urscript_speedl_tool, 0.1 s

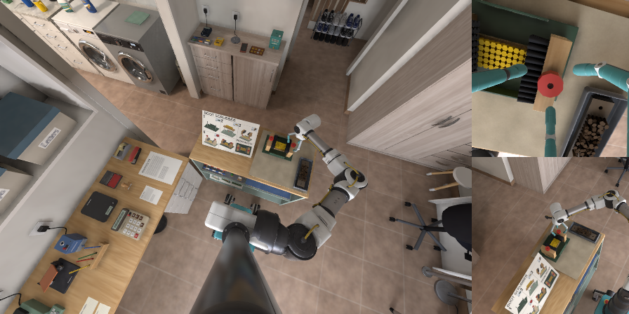R 423 1053 505, 0 100 0, 82 0 -58, 70, tips 0 -42 200, 36 20 199, -36 21 200. Base. Camera 1186, 0 93 36, 100 1 0

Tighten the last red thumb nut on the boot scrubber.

speedl(in_tool([-0.043, -0.026, -0.153, 0.52, 0.27, -0.44]), a=5)
rq_move(153)
set_thumb([0.000, 0.000, 0.000])
set_index([0.000, 0.000, 0.000])
set_middle([0.000, 0.000, 0.000])
set_base([0.000, 0.000, 0.00])
